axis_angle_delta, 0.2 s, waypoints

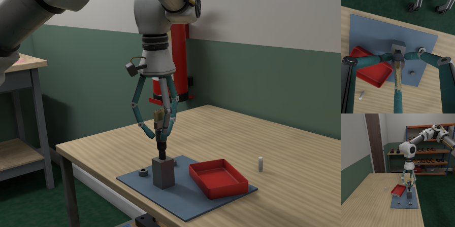R 461 -316 139, 0 0 -100, 44 90 0, 27, tips 0 -18 200, 17 11 199, -18 10 200. Base. Camera -216 -1017 476, 68 67 -28, 69 -72 -5

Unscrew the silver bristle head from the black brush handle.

position: 0.0 0.0 0.0; rotation: -0.03 -0.15 0.99 0.1; gripper: 1.0; thumb: 0.0 -0.1 0.0; index: -0.4 -0.3 0.0; middle: 0.4 -0.2 0.0
base: 0.0 0.0 0.0
